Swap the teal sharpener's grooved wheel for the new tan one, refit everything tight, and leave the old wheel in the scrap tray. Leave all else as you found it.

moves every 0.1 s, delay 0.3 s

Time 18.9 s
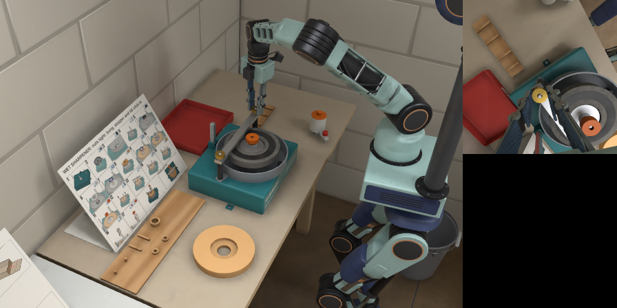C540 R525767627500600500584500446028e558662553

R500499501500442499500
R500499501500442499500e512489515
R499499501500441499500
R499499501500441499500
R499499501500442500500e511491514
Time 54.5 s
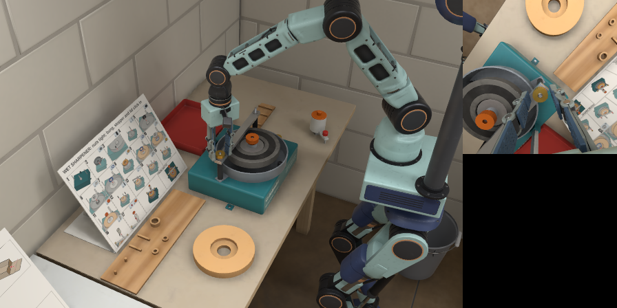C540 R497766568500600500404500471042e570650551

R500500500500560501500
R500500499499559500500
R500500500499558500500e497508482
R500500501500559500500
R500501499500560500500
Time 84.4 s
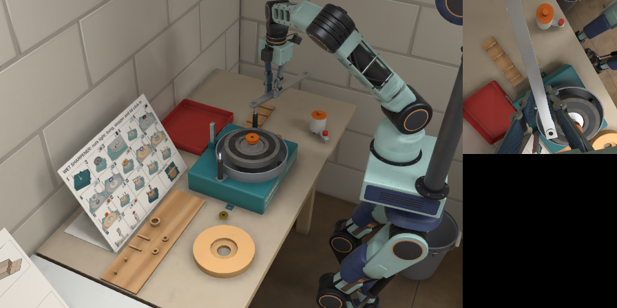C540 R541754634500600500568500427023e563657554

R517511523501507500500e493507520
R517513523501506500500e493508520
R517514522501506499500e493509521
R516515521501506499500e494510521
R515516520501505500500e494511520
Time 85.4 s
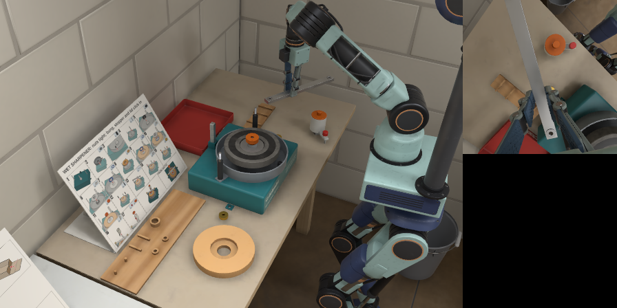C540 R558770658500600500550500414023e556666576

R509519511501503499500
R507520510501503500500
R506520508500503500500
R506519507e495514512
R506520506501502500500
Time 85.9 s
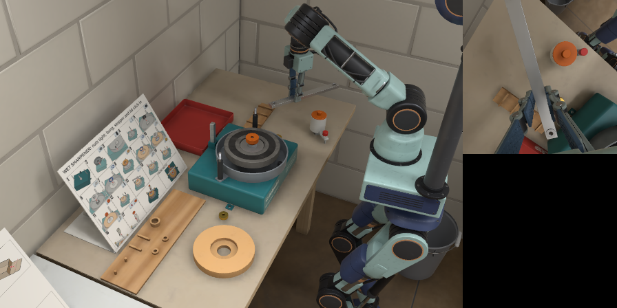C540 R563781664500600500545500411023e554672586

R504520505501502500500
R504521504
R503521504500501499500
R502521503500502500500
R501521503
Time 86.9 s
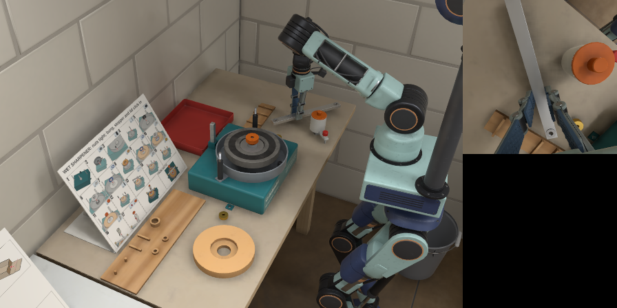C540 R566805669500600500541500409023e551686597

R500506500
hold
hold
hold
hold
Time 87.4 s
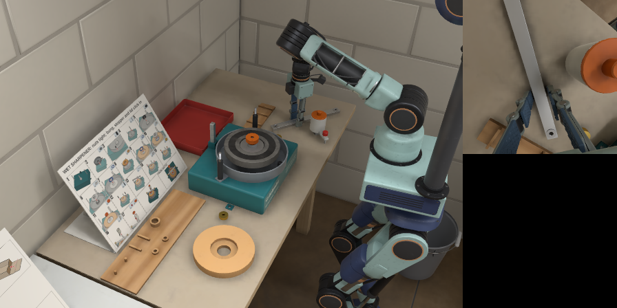C540 R566810669500600500540500408036e550689599

R499486499
R498471497500502500519
R493460488500508500500e499478475
R486456477500515500500
R480458467500521500500
R477463460500525500500
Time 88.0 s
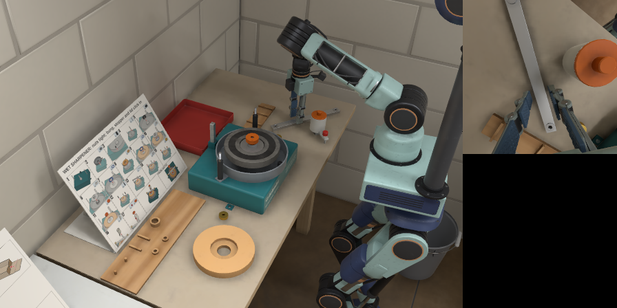C540 R566801667500600500537500407039e551682593

R475470456499526499500e496488446
R472473454499527499500e497493444
R472476453499527500500e501495446
R472477453499527500500e504496447
R472478452499526500500e506499448
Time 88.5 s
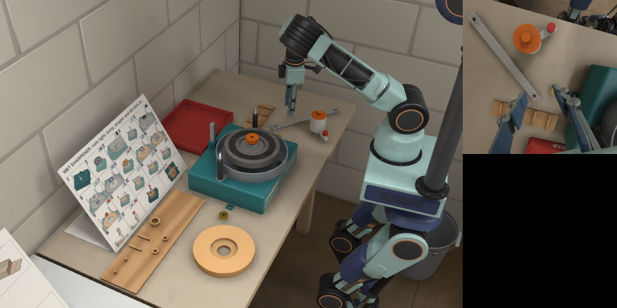C540 R554781647500600501496501400055e550672565

R471478451499527500500e508501449
R471478452499527500500e510504452
R470477452499527500500e512506454
R471477452499526500500e514507457
R473479453499524500500e513508462
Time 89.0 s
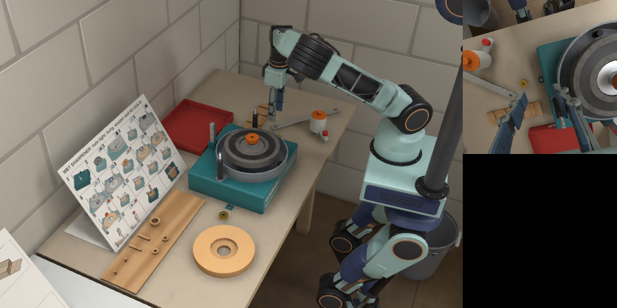C540 R539768622500600501448501415055e554672536

R475485457499518500500
R478493464499511500500
R486503477499506500500
R492509487
R497508495
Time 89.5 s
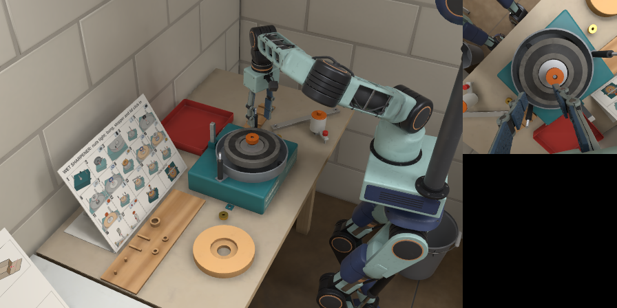C540 R525758597500600501418501443055e561676516

hold
hold
hold
R500512500500502500500
R499522500500503500500
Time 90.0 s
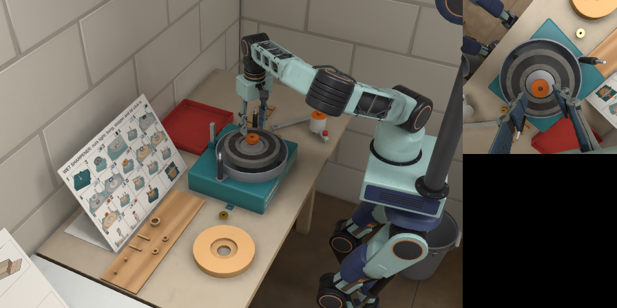C540 R522760592500600500416500446055e561677515

R499524500
R500519500500501500500e495510498
R500510500e497507498
Re500503498
hold
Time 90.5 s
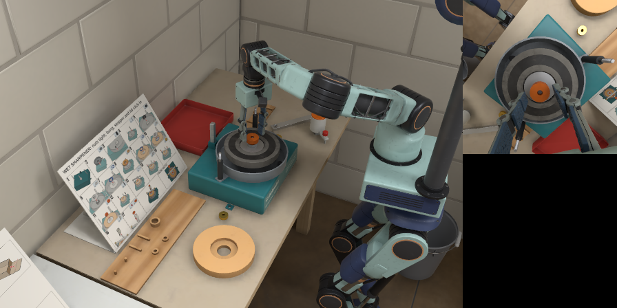C540 R522769592500600500414500448055e558681515

R500500500500500501460
R500500500500500500460
R500500500500500500460
R500500500500500500460
R500500500500500500490
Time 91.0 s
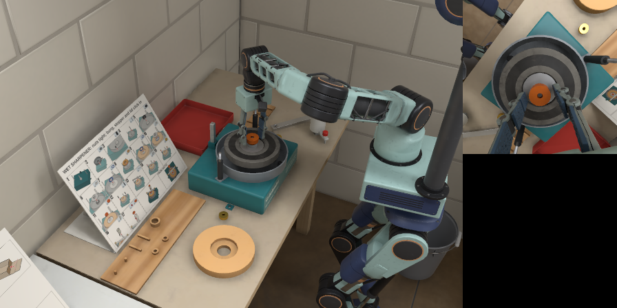C540 R522770592500600500414500449048e558682514

R500500500500500500490
R500500500500500500490
hold
hold
hold
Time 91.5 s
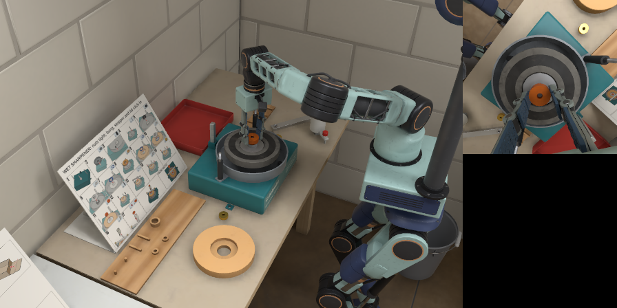C540 R522770592500600500414500449040e558682514

hold
R500500500500475500500
R500500500500450500500e506482507
R500500500500440500500
R500500500500440499500
R500500500500441499500e508479512
R500500500500441500500
R500500500500440500500e509479514
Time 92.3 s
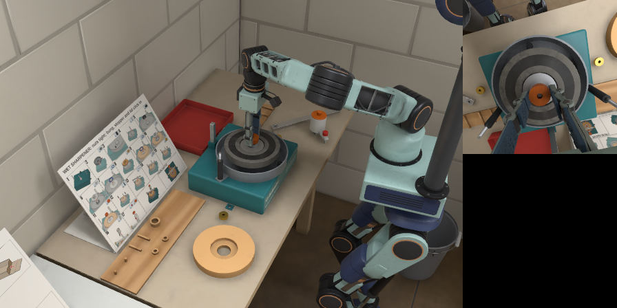C540 R522770592500600500478500402040e561673519

R500500501500440500500
R500500501500441500500
R500500501500440500500e510481517
R500500501500441500500
R500500501501441500500
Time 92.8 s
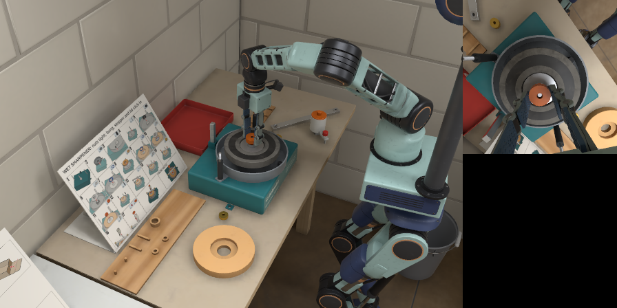C540 R522770592500600500578500438040e566661527

R500500501501440500500
R499500501500440500500e509485521
R499500501500440499500
R499500501500441499500
R499500501500442500500
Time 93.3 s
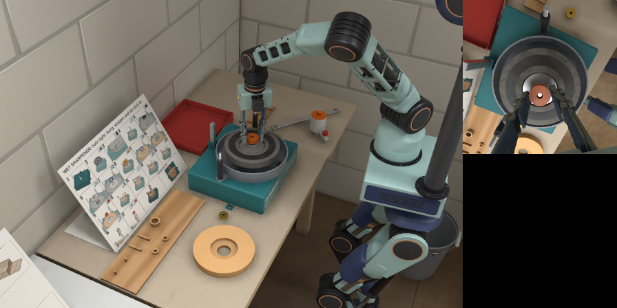C540 R522770592500600500590500544040e572652538

R499500501501441500500e507491517
R499500501501440500500
R499500501501440500500
R499500500501441500500
R499500500501440500500e506496514
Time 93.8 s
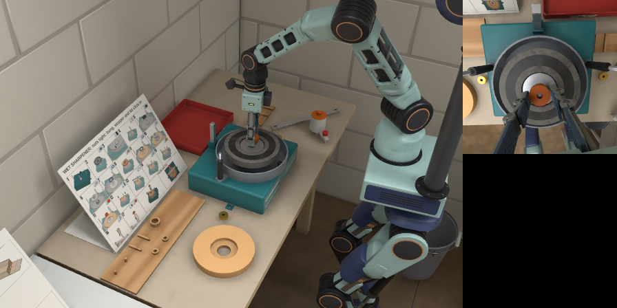C540 R522770592500600500500500600040e576646550

R499500500501441500500
R499500500501441500500
R499500500500442501500
R499500500500440501500e505497513
R499500500500440500500
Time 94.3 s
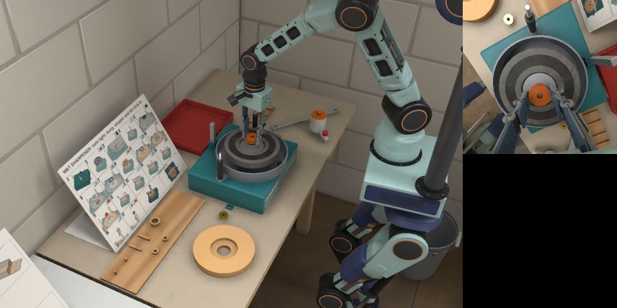C540 R522770592501600500410501544040e579643558

R499500500500442500500
R499500500500442501500
R499500500500445500500
R499500500500466500500
R499500500500487501500
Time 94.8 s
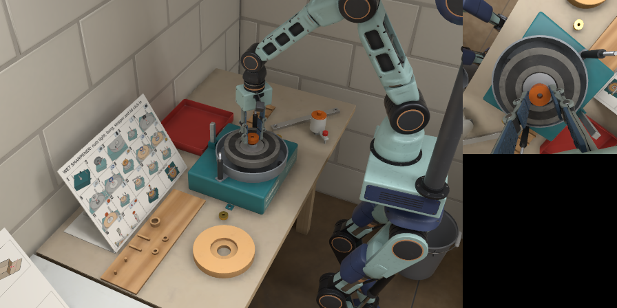C540 R522770592500600500422500438040e582642566

hold
hold
R499500500500501500514
hold
hold
hold
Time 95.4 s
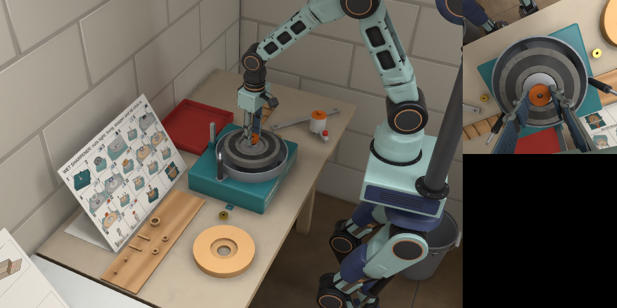C540 R522770592500600500445500417040e583642568

hold
hold
hold
hold
R501500500500504500500
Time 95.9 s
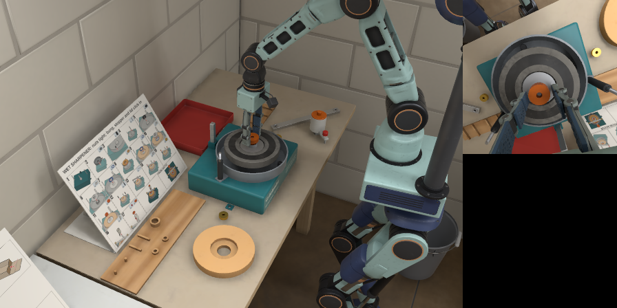C540 R521770592500600500445500417055e583642568

R501500500500525500500
R500500500500548500500
R500500500500558500500
R500500500500559500500
R500500500500560500500e495502485
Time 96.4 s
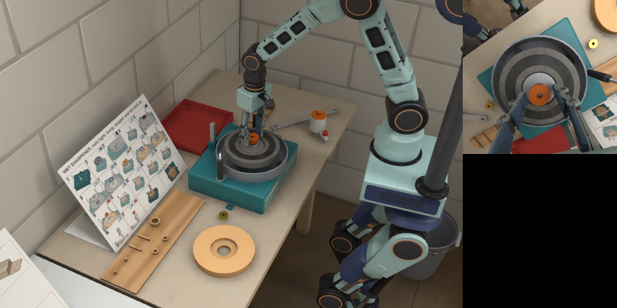C540 R522770592500600500418500443055e582642566

R500500500500559501500
R500500500500559501500
R500500500499560500500e493504484
R499500500499559500500
R499501500500560500500
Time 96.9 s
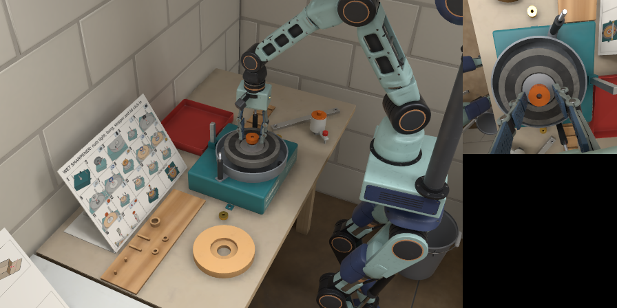C540 R522770592500600500413499549055e580643559

R501500500500559500500
R501500500500559500500e493507481
R500500500500559500500
R499500500500559500500
R500500500500559501500e492510480
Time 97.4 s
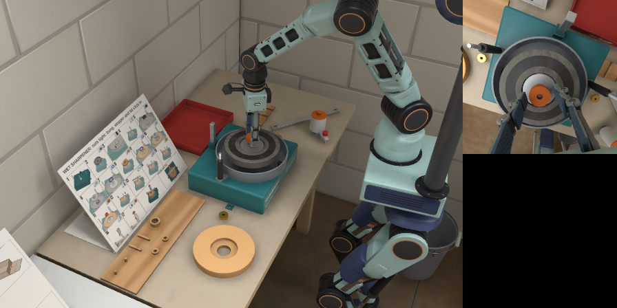C540 R522770592500600500506500600055e577646550

R501501500500560501500
R500501500500559500500
R500500500499560500500e489515478
R500500500500558501500
R500500500500560500500
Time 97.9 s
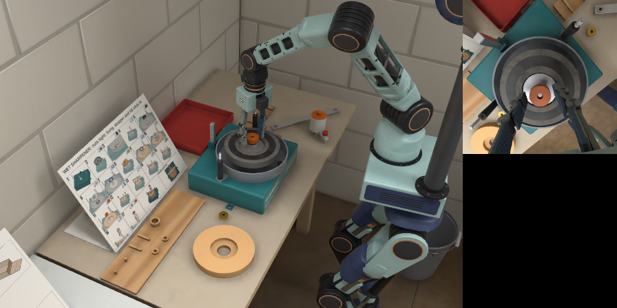C540 R522770592500600500593500536055e572651539

R500500500500560500500e489519479
R500501500500559500500
R501501499500558501500e490521481
R500500500500559501500
R500500500500560500500
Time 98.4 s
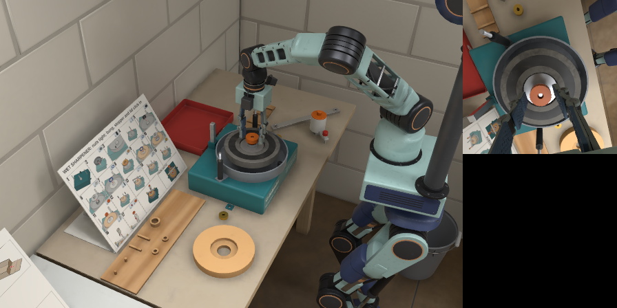C540 R522770592500600500573500432055e567661527

R500500500500559500500e490523485
R500501500500558501500
R500501500500555501460
R500500500499534500460e494514494
R500500500499512500460
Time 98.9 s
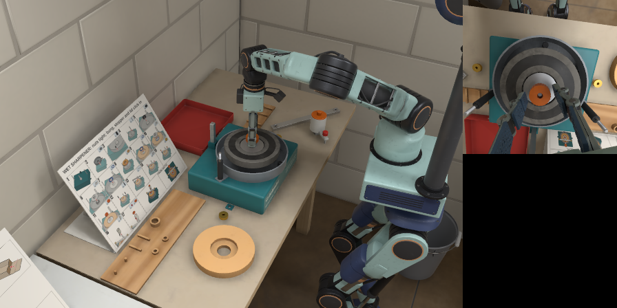C540 R522770592500600501471501404055e562673518

R500501500500502500460
R501500500500499500490
R500500500500499500490
R501500500500496500490
R500500500500475500500
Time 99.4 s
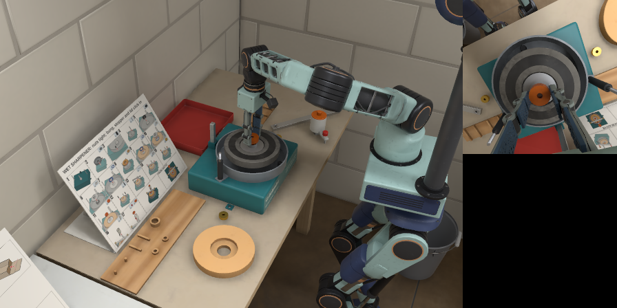C540 R522770592500600500443500418041e560676517

R500500500500453499500
R501500500500442499500e508479512
R501500500500441500500
R501500500500441500500
R501500501501440500500e510480516
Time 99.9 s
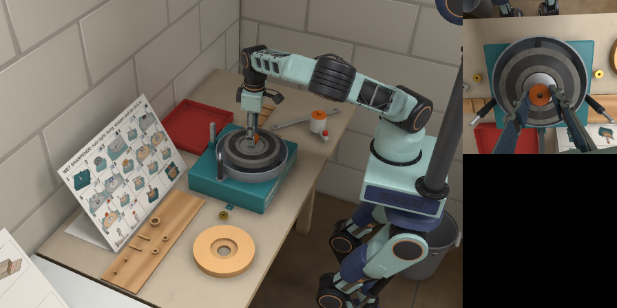C540 R522770592500600500499500400040e563670521

R501500501501441500500
R500500501501441500500
R500500501500441500500e510482519
R500500501500440500500
R500500501501440500500
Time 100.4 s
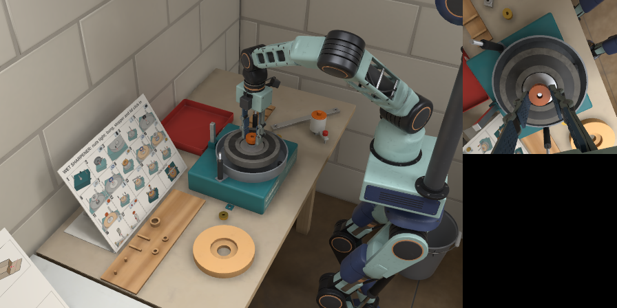C540 R522770592500600500590500455040e568658530

R500500501500442500500
R500500501500441499500e508488521
R499500501500440499500
R499500501501439500500
R499500501501440500500e507492517
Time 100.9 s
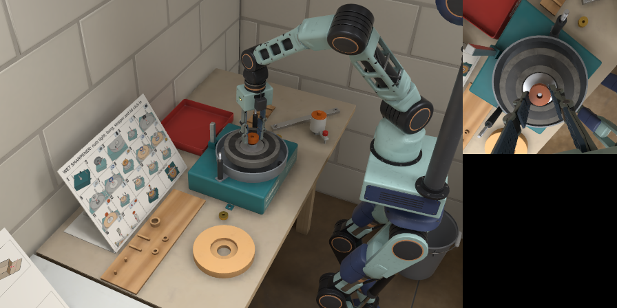C540 R522770592500600500579500561040e574649542

R499500501501440500500
R499500501501441500500
R499500500501441500500
R499500500501440500500e505495513
R499500500501440500500
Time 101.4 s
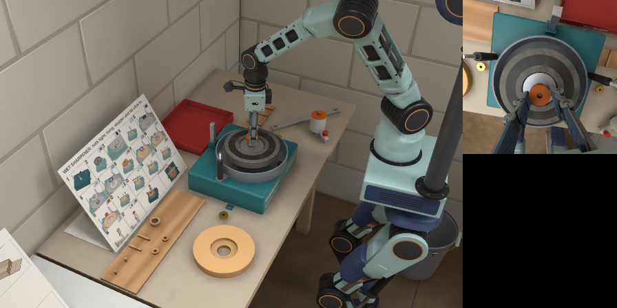C540 R522770592500600499479501598040e578645553

R499500500501441500500
R500500500501440501500
R500500500500441501500
R500500500500442500500e505498511
R500500500500441500500
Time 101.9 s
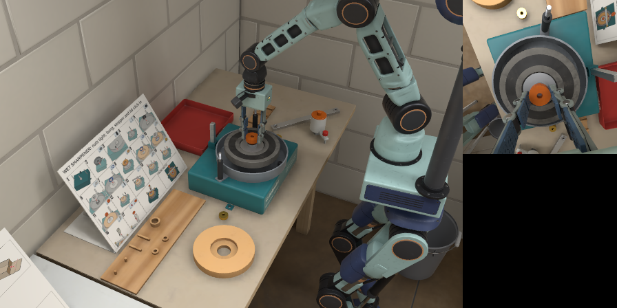C540 R522770592501600500402500522040e581643561

R500500500500440500500
R500500500500446500500
R501500500500465500500
hold
R501500500500498500500
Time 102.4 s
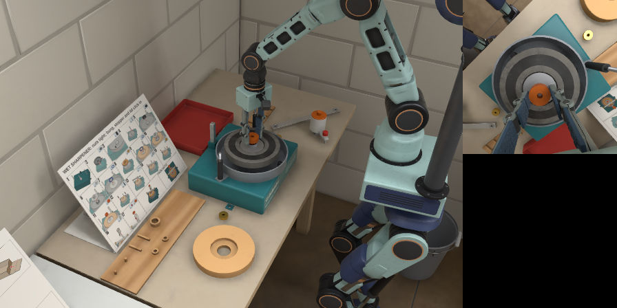C540 R522769592500600500436500423040e583642568

hold
hold
R501500500500500500514
hold
hold
hold
